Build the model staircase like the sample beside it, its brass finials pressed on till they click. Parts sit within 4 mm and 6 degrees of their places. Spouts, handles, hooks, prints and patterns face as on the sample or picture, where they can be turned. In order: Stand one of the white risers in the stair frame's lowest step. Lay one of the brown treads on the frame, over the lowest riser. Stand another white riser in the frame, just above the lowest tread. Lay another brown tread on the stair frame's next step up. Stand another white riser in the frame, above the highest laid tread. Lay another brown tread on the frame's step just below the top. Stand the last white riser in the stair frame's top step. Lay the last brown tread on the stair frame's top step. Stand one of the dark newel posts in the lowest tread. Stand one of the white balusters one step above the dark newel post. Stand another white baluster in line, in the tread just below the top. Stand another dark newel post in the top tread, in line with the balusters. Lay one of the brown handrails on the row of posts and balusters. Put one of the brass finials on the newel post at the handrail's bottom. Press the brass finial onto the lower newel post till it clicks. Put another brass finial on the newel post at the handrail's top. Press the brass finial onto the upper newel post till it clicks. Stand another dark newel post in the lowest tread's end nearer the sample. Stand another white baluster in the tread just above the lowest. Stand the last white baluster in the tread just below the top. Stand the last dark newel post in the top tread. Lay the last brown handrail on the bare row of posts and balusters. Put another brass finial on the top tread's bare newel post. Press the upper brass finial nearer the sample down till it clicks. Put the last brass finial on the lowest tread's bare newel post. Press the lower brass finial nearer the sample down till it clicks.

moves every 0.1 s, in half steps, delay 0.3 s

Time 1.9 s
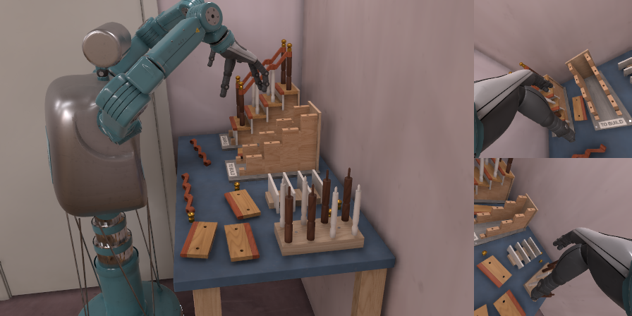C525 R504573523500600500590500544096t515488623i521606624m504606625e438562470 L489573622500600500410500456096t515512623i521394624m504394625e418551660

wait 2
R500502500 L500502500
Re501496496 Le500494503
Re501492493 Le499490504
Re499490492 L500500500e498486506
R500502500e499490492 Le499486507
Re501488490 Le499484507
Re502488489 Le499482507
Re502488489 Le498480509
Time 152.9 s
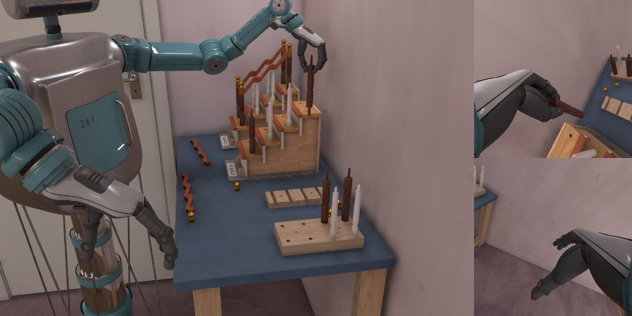C525 R463583362506600500599494487096t515488623i521606624m504606625e379570389 L560573586500600501406500533014t515468624i524438625m506439625e479564604

L503520527
L499518510t501489497i499504499m500508497
L499512502
hold
hold
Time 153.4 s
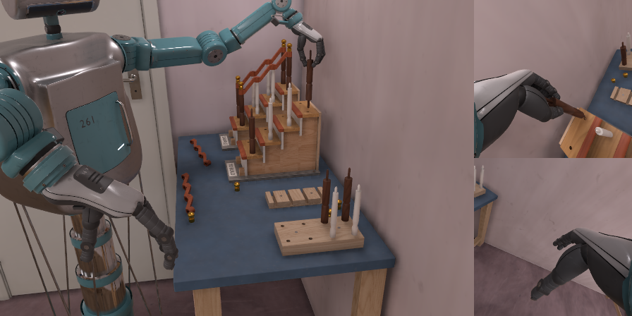C525 R463583362506600500599494487096t515488623i521606624m504606625e379570389 L562574604500600500405500533014t515468624i524438625m506439625e478559607

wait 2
L502504501
L502510504
L502514504
L500514503
L500514500
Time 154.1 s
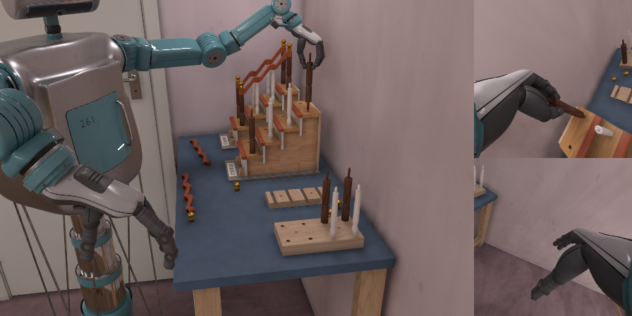C525 R463583362506600500599494487096t515488623i521606624m504606625e379570389 L562576605501600500405500532015t515468624i524438625m507439625e477560608

L500512500
L500510500
Lt501487496m499509496
Lt501486496i499506499
Lt501484495m499510495
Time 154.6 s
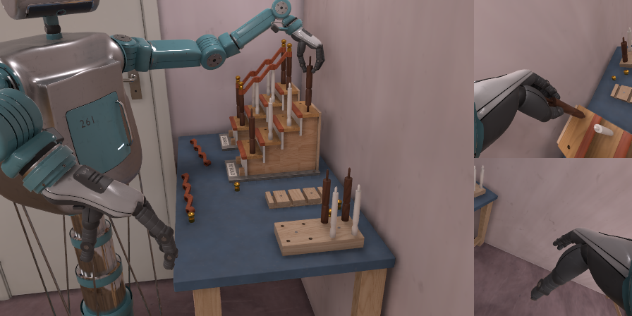C525 R463583362506600500599494487096t515488623i521606624m504606625e379570389 L562579605501600500405501532015t515468624i524438625m507439625e477562609

L500504500t501482494i499508498m499511495
L500510497503500500500t502477492i499510497m499514494
L500516494t502476491i499510496
L498522496503500500500
L498526499503500500500
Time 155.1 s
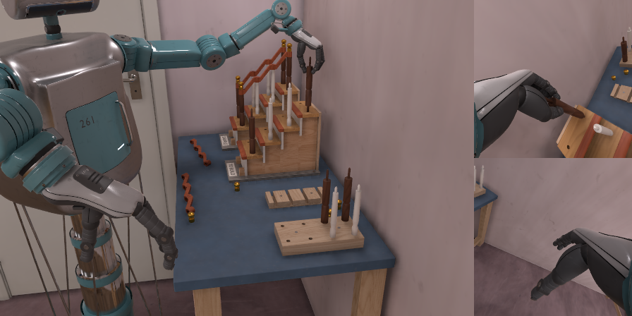C525 R463583362506600500599494487096t515488623i521606624m504606625e379570389 L562579605501600500405501532014t515468624i524439625m506440625e477563609

L500530500t502476491
L502530501500500503500
L502526501502500504500m500514493
L502522501
L502524501
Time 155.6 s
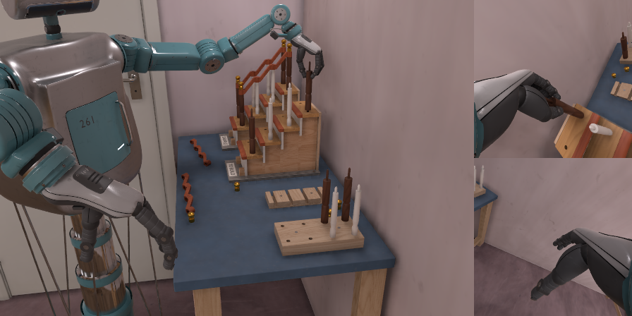C525 R463583362506600500599494487096t515488623i521606624m504606625e379570389 L562584604501600502405501533013t515468624i524439625m506440625e476567610

hold
Lt503475490m499512495
hold
hold
L500512500500500503500t501487497i499505499m500506498
L500502500500500500500t500501500i500501500m501500500
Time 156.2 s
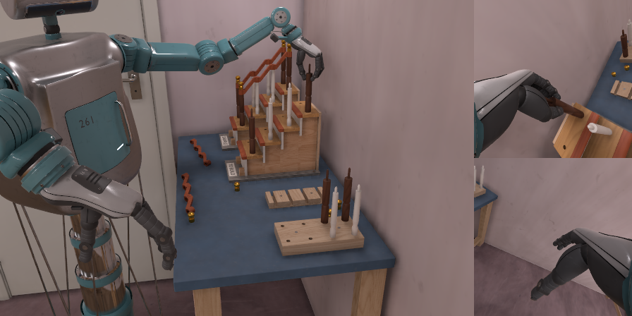C525 R462583362506600500599494487096t515488623i521606624m504606625e379570389 L562586604501600503405500532013t515467624i525439625m506440625e476567610

Li500499500m501499500
L500502500t500502500i500499500m500499500
Lt500501500i500498500m500498500
L500502500t500502500i500497500m500497500
Lt500502500
Li500499500
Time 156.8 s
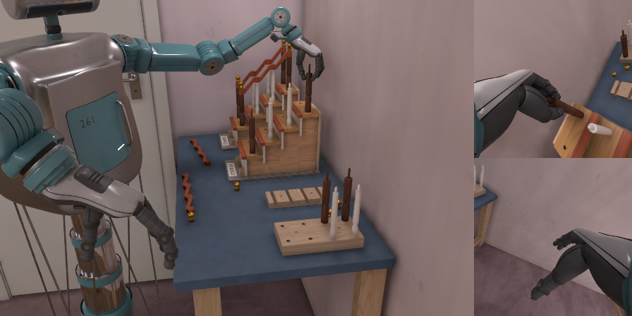C525 R463583362506600500599494487096t515488623i521606624m504606625e379570389 L562585604501600503405500533017t515470624i525438625m507438625e475567610

L500496500t500505500i500496500m500495500
L500486500i499495500m500495500
L500472500m500495500
L500454500
L500436500498502499500
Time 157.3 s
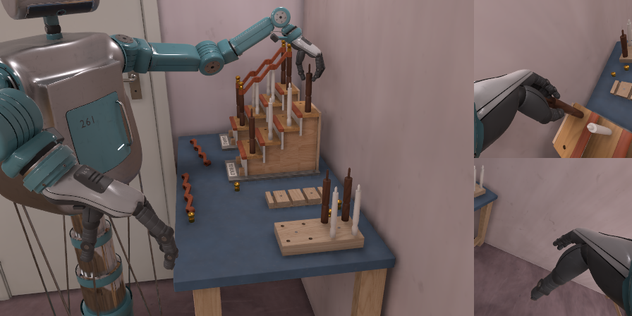C525 R463583362506600500599494487096t515488623i521606624m504606625e379570389 L562585604501600503405500533023t515473624i525435625m507435625e475567610

L497418497497504495500
L491414495495506490500
L487420494492510488500
L481440489490512487500e489492519
L472468481492510488500
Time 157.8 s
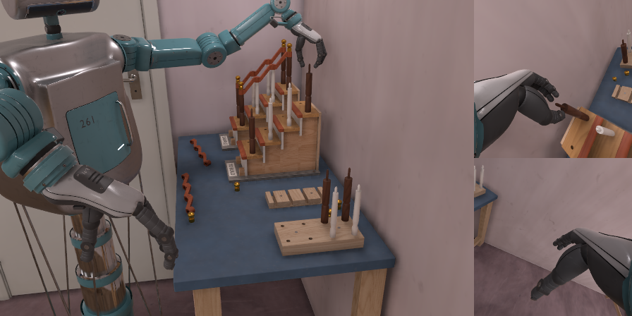C525 R463583362506600500599494487096t515488623i521606624m504606625e379570389 L562572604503600502406502534031t515476624i524430625m507430625e478559608

L464502474493510486500
L457532468490512484500
L448548466487514484500
L438552462487516484500e443590538
L429550463486516483500e441598523
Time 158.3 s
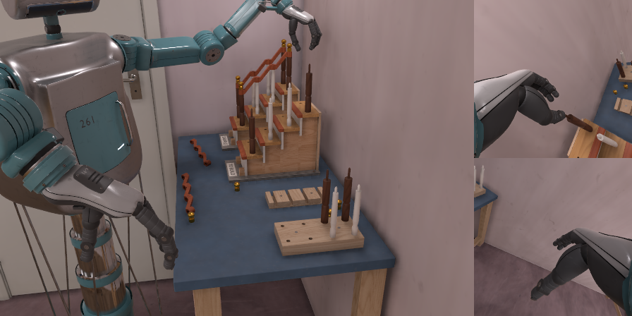C525 R463583362506600500599494487096t515488623i521606624m504606625e379570389 L556559599515599494410516542031t515476624i524430625m507430625e474561614

L414544471486516483500e432602515
L402536482486516483500e427600505
L399536498487514484500
L404540507489510488500
L420538510492506493500
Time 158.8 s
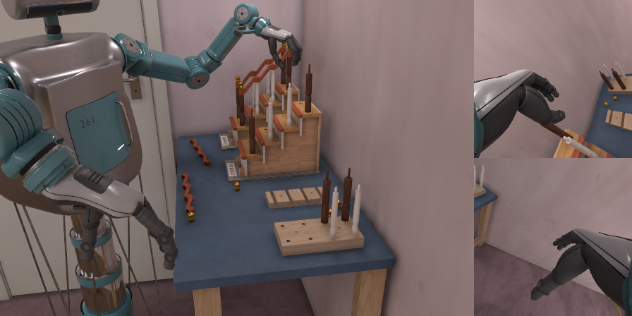C525 R463583362506600500599494487096t515488623i521606624m504606625e379570389 L539571589529594481421535551031t515476624i524430625m507430625e458585623

L438530507497504497500
L461520503
L476510500499502502500
L487504500
L497502500
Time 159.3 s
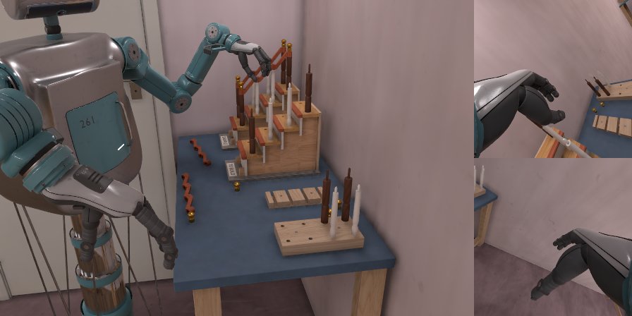C525 R463583362506600500599494487096t515488623i521606624m504606625e379570389 L517580590537588471430547553031t515476624i524430625m507430625e441605620

hold
hold
B500500501
B500500509
B500500522
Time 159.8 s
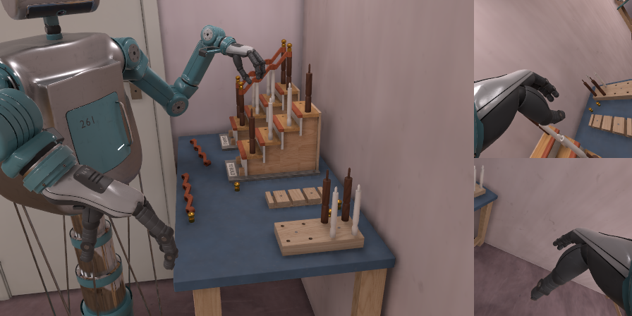C525 R463583362506600500599494487096t515488623i521606624m504606625e379570389 L514581590537588470430547554031t515476624i524430625m507430625e439607619

B500500537
B500499549
B500499559
B500499567
B500499571
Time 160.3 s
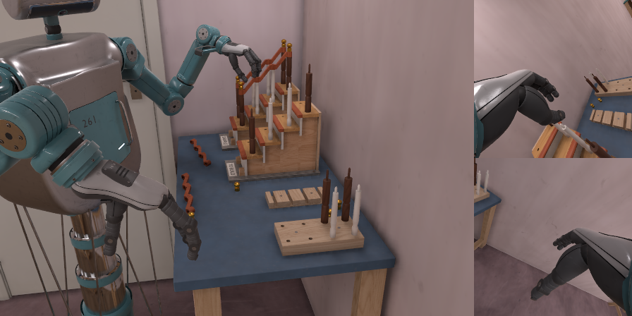C525 R473583367506600501600494493096t515488623i521606624m504606625e387570389 L509581598538588473427547549031t515476624i524430625m507430625e433607623

B500498572
B500498570
B500499564
B500499555
B500499545
